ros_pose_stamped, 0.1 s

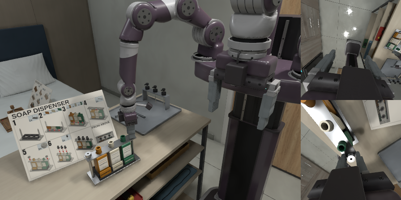R 388 -347 141, 0 0 -100, -49 -87 0, 31. L 467 122 464, 0 0 -100, 0 -100 0, 94. Base. Camera 854 261 692, -62 -64 -45, -70 71 -4
right_pose: {position: {x: 0.3881, y: -0.3472, z: 0.1408}, orientation: {x: -0.968, y: 0.253, z: -0.002, w: 0.000}}
right_gripper: {position: 0.0313}
left_pose: {position: {x: 0.4674, y: 0.1223, z: 0.4641}, orientation: {x: -1.000, y: 0.000, z: 0.001, w: 0.000}}
left_gripper: {position: 0.0940}
base: {forward: 0.0000, left: 0.0000, turn_left: 0.000}

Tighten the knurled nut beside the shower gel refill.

right_pose: {position: {x: 0.3880, y: -0.3473, z: 0.1407}, orientation: {x: -1.000, y: 0.011, z: -0.002, w: 0.001}}
left_pose: {position: {x: 0.4674, y: 0.1223, z: 0.4640}, orientation: {x: -1.000, y: 0.000, z: 0.000, w: 0.000}}
